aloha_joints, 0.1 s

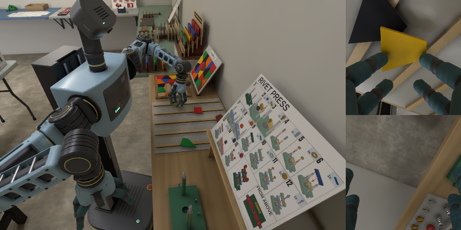R joints 110 113 -81 136 -74 115 163, 250 -403 229, -1 0 -100, 73 68 0, 112, tips 19 -66 131, 19 66 131, -19 66 131, -19 -66 131. L joints 97 103 -111 132 -87 81 -6, 280 338 51, -13 -20 -97, 83 -56 0, 35, tips 18 26 131, 19 -25 131, -19 -21 130, -19 21 130. Torso joints 675. Base. Camera 486 -607 747, -18 75 -63, 97 23 0
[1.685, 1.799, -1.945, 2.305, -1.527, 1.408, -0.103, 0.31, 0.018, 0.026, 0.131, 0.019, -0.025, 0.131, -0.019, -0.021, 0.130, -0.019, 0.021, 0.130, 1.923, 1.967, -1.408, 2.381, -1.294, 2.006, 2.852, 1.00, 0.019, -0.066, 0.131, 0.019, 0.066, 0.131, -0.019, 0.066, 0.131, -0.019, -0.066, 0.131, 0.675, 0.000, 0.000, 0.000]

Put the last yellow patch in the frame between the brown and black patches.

[1.711, 2.062, -1.940, 2.297, -1.545, 1.395, 0.125, 0.18, 0.018, 0.023, 0.130, 0.019, -0.020, 0.129, -0.019, -0.020, 0.130, -0.019, 0.020, 0.130, 1.921, 1.967, -1.410, 2.382, -1.298, 2.004, 2.851, 1.00, 0.019, -0.066, 0.131, 0.019, 0.066, 0.131, -0.019, 0.066, 0.131, -0.019, -0.066, 0.131, 0.675, 0.000, 0.000, 0.000]
